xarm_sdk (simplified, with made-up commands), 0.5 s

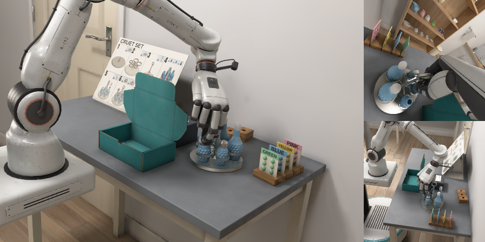R 498 -248 899, -9 11 -99, -50 -86 -5, 3, tips 22 53 177, 34 76 179, 9 79 178, -14 59 85, -31 57 77. Base. Camera -476 -986 1388, 71 62 -35, 68 -73 8
arm.set_servo_cartesian([497.6, -247.8, 899.4, -177.1, 7.6, -29.8])
arm.set_gripper_position(21)
arm.move_thumb(21.7, 52.7, 176.8)
arm.move_index(33.9, 75.8, 179.1)
arm.move_middle(9.4, 78.9, 178.0)
arm.move_ring(-14.4, 58.7, 84.8)
arm.move_little(-30.5, 57.0, 77.2)
base.move(0.0, 0.0, 0.0)

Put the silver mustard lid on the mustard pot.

arm.set_servo_cartesian([500.4, -244.3, 893.6, -183.2, 8.5, -30.3])
arm.set_gripper_position(0)
arm.move_thumb(23.0, 58.6, 175.2)
arm.move_index(33.1, 73.0, 177.7)
arm.move_middle(9.2, 76.8, 177.1)
arm.move_ring(-13.8, 58.3, 85.0)
arm.move_little(-29.6, 56.8, 78.1)
base.move(0.1, 0.0, 0.0)
